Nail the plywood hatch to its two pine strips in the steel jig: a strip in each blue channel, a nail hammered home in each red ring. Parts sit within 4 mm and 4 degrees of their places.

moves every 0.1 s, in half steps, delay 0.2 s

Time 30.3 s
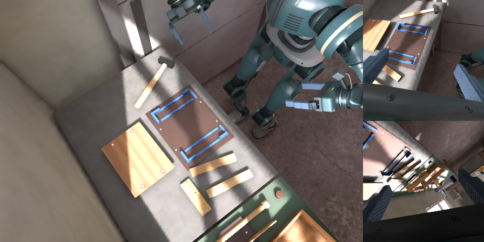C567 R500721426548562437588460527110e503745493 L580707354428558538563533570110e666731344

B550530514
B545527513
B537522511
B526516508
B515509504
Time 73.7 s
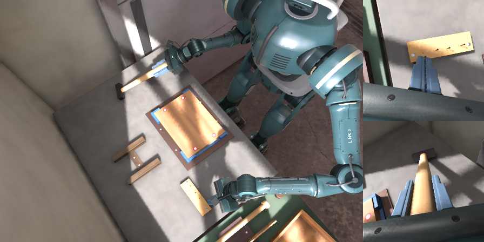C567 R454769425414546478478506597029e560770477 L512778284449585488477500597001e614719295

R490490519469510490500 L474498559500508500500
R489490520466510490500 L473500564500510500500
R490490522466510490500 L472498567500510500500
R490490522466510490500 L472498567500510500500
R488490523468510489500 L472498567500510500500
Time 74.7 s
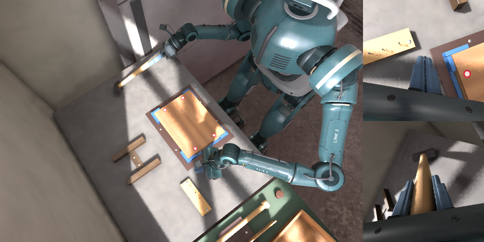C567 R449764436419545463499563578029e558770480 L498777319447585497495500600001e598725299

R486496527468510484500e488500507 L472498567500510500500
R486496524469510483500e487500501 L472500567500510500500
R486498524471508482500e486502499 L472500567500510500500
R485500525471508482500e485502497 L472498567500510500500
R485500525471510482500 L473498569500510500500
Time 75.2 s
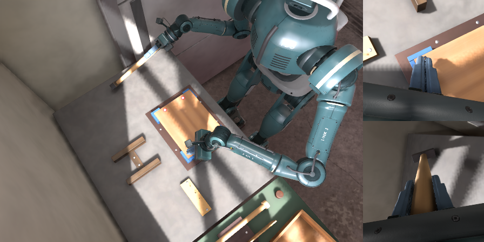C567 R446763443422544456515582555029e555770483 L491777337448585503505500600001e586728304

R485502525471510482500 L472498567500510500500
R489498520473508481500 L472498567500510500500
R512480505479498487500 L472498567500510500500
R542462485484486496500 L472498567501510502500
R567460464485474506500 L473498569501510502500
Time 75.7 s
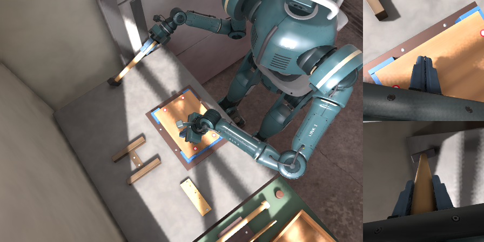C567 R443762449427545448533589530029e551770484 L483776356448585508514500599001e573730311

R579474452485468511500 L475498568500510500500
R582486446486466508500 L472498567500512500500
R578492448486466508500e549490501 L471498565500512500500
R571500459481468511500e548490495 L473502562500510500500
R558506473476472511500e546490492 L474506554500508500500
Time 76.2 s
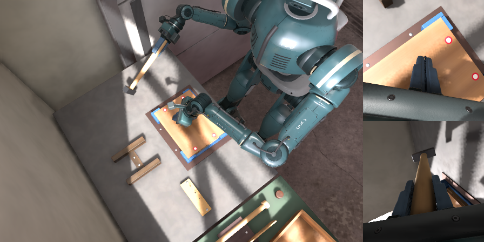C567 R461756438444537426524593528029e562767488 L476776375449585513524500597001e562730322

R542512489471476510500e534494487 L475516537
R530516504469480511500 L477524520
R523518512468484512500 L483528510
R521516513469486511500 L487522505
R517518509476490507500 L492516502
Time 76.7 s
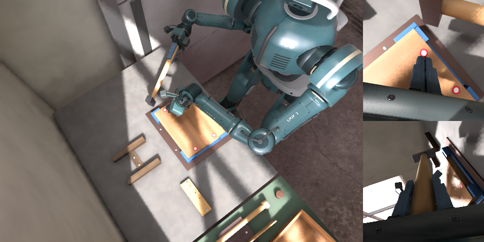C567 R474760434461514409510599511029e570765486 L469780385450585515529500596001e555731331

R514522504484494505500 L497512499
R509524499
R505520497
R502512499
hold
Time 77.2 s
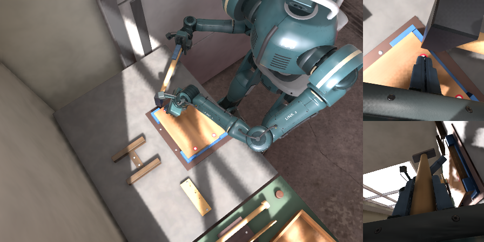C567 R478766436466501406505600499029e571766483 L467783386450585515529500596001e555732332

hold
hold
R505502497490498499500 L502506499502500503500
R510506494488498495500 L504506500502500508500
R509508495491500496500
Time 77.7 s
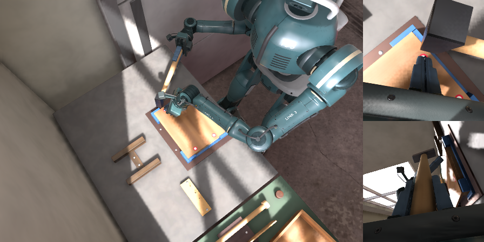C567 R478768436467500406506600498029e571766482 L467783386448584516529500596001e556733332

R503506498
R500506500496500500500
R499504498497500499500
R499502498
hold
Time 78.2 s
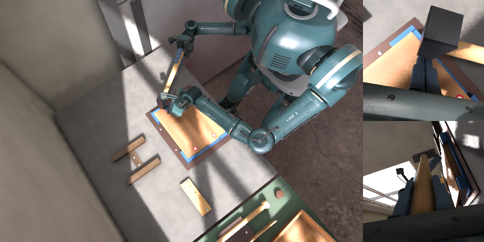C567 R479770435467499406509600496029e572766481 L468783386446582517529500596001e557733331

hold
hold
L502506499501500497510
hold
hold
hold
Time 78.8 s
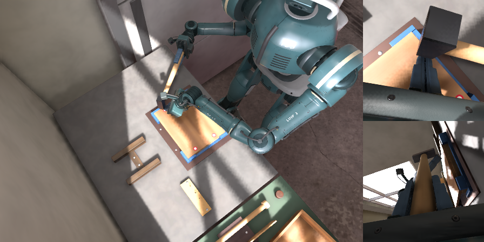C567 R479771435467499406509599496029e572766481 L468784386447583517529499596008e557734331

L500498500500500504500
L497500499502500511500
L497504499505500516500
L498504501507500519500
R500498500497498502500 L498502501505500520500
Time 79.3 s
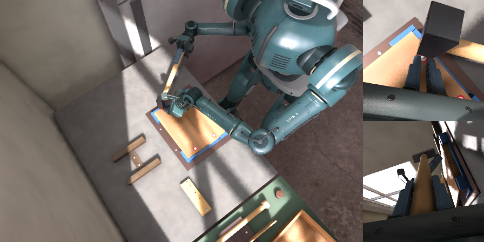C567 R479771435467499406509599496029e572766481 L468784386442580518529500596011e559736330

L498502501506500518500
L498500501504500511500
L501500502
hold
hold
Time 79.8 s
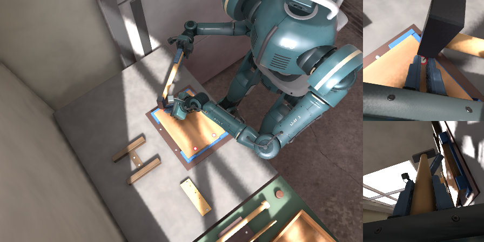C567 R479771435468499405509600496029e572766481 L467784386432570521529499596011e564740328

L499500498500500500489
hold
hold
hold
R500490500
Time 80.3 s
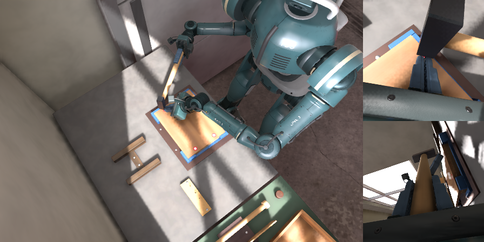C567 R479771435468499405509600496029e572766481 L467784386432570521529499596001e564740328

R503474501494500501500 L500502500
R503470501
R502482499
hold
hold
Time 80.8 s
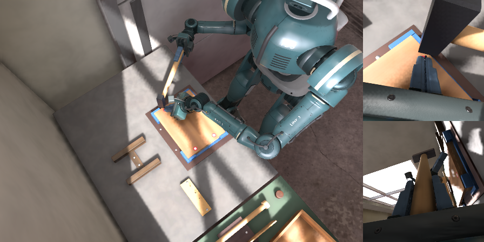C567 R479767435468498405509599495029e572766482 L467784386432570521529499596001e564740328

R502500499492500502500 L500502500498500497500
R504498500489502504500e504498502 L500502500497500495500
R504470500482502506500e504494511
R503452501482500506500
R500506500506498499500
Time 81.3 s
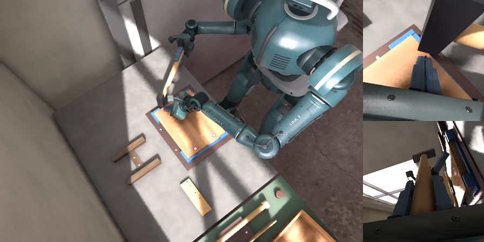C567 R480765435467493406507599490029e574765483 L467784386433571520529500596001e563739328

R499574498529500490500
R500562500518500494500
R501512502492500502500
R500500500498500501500
hold
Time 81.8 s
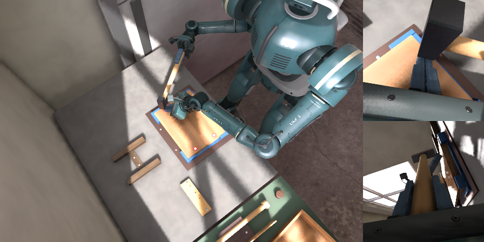C567 R480771435467499406509599496029e573764485 L467784386433571520529500596001e563739328

hold
hold
R500486500494498501500
R498468501488498503500
R497436499479500508500
R499430498477500509500
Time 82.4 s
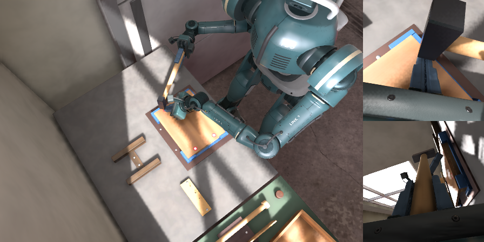C567 R480768435468498405509599495029e573764486 L467784386433571520529500596001e563739328

R502506499504500500500
R500586500531500489500
R501558502513500495500
R502480499479500508500
R499430498474500508500
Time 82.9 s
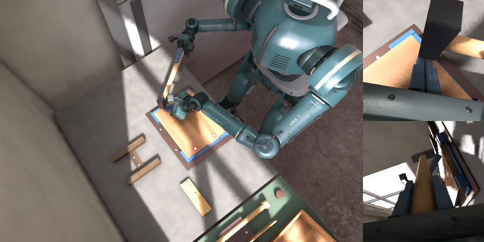C567 R480771435467501406509600497029e573764486 L467784386433571520529500596001e563739328

R500420500474498508500
R500508500506500499500
R500596500535500489500
R501578502521500492500
R501516502492500502500
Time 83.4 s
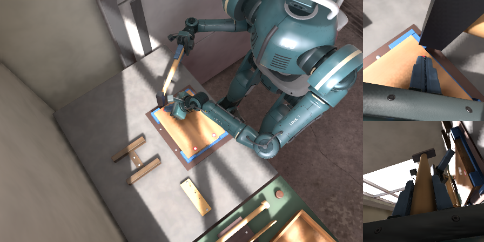C567 R480770435467504406511599501030e573763488 L467784386433571520529500596001e563739328

R500500500498500501500
hold
hold
hold
R500486500498498501500
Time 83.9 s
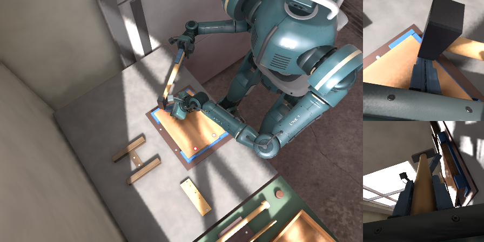C567 R480771435467500406509600497029e573764486 L467784386433571520529500596001e563739328

R500474500496498500500 L500502500501500497513
R499476498
R499486498492500502500 L498500501500500500500
hold
R502496499 L504498500
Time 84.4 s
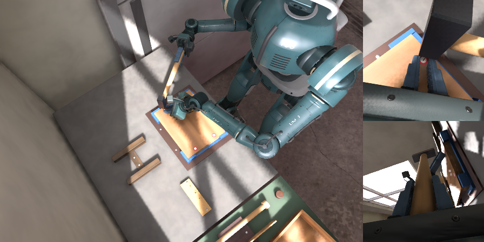C567 R480768435468500405510599497029e573764487 L467785386434572520529500596014e563739328

R508496498490500503500 L528490488
R514490496487500505500 L552480474498500497500
R511456496479500508500 L563472450497498490500
R503438498479500508500 L560468428495496484500
R500508500504500500500 L547474410497490483500
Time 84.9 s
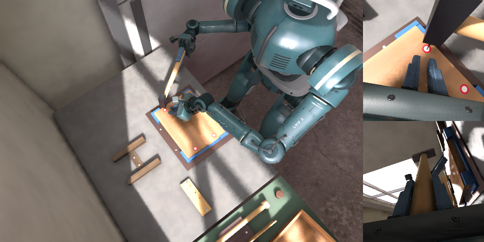C567 R482764434468493406507599490029e575764485 L476781380436574519528500596014e568737320

R500588500531500489500 L537484400499482487500
R500558500513500495500 L529494395499476491500
R502474499478500506500 L524498394499474494500
R500420500470500508500 L523500392499472494500
R501412502471500510500 L524498394499472494500
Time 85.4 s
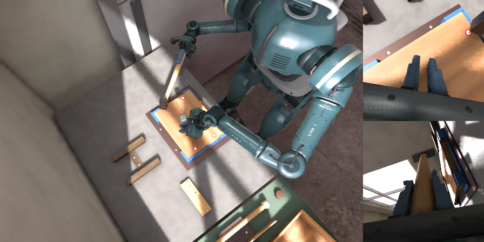C567 R482769434468498405509599494029e575764485 L486777353442581507511499599014e580730307

R500510500508500498500 L524500394499472494500e543490478
R500608500540500486500 L526502393499472494500e542492480
R501574502519500493500 L527504394500474493500
R502478499475500510500 L528504396500478496500
R499422498471500510500 L531510399501484497500
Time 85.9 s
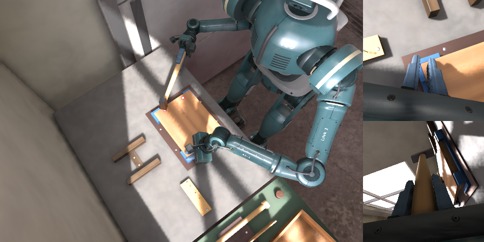C567 R482771434468501405510599497029e575763486 L492777324447584493486500599014e592726301

R500408500469500511500 L536516403499490498500
R500510500506500499500 L539522408
R500608500540500486500 L538526413
R501570502518500492500 L532522428
R501470502473500509490 L525514447
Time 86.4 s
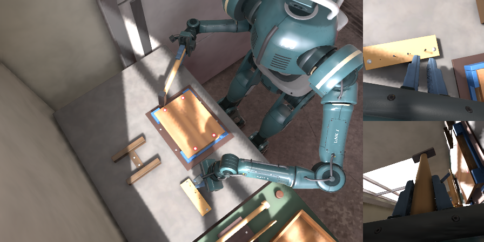C567 R482770434467504406511599501030e575763488 L502782298449585488477500597014e604723297

R498410501463500512490 L512510470
R500394500468500512490
R502514499514500496500
R500632500552500482500
R501590502525500490500
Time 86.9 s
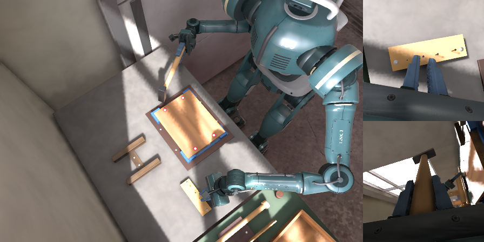C567 R482761434468491406506599488029e575764485 L505784290449585488477500597014e607723296

R503474501471498510490
R499410503460500514490
R500392500468500512490
R502514499515500494500
R500632500552500482500e498486533
